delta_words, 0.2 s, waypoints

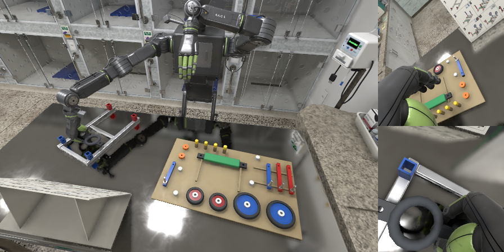R -482 692 639, 32 89 32, -55 45 -70, 0, tips 15 41 122, 23 53 124, 6 51 122, -10 43 55, -22 42 51. L -14 389 755, 0 100 0, 15 0 99, 96, tips 15 12 123, 21 -106 124, 4 -106 125, -13 -107 122, -28 -104 102. Base. Camera 725, 1 69 73, 100 -1 0

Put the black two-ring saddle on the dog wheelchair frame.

R right 1 away 2 tipaway 0t506512496i497491496m500496498r500500500l500500500 L away 1 tipaway 0 B500500500
